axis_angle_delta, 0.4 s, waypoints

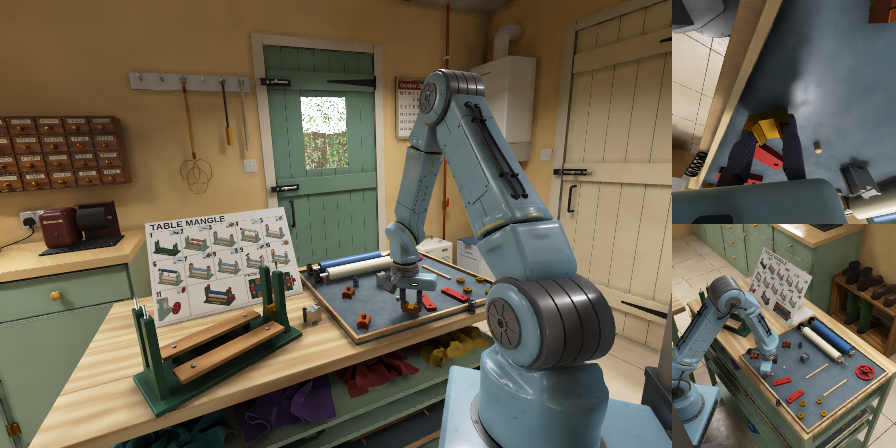R 311 -305 895, 0 0 -100, 100 4 0, 29. Base. Camera 144 460 1291, 41 -89 -21, -91 -41 -6

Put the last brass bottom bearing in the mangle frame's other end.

position: 2.4 -0.7 14.6; gripper: 0.0
